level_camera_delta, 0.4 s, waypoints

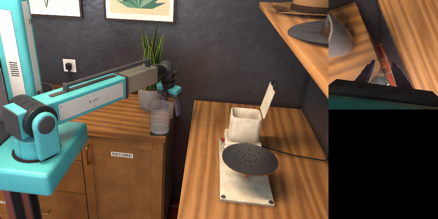R 64 774 1520, 16 97 20, 78 0 -62, 62. Camera 848, 1 45 89, 100 -3 0

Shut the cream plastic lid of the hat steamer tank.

R495473495
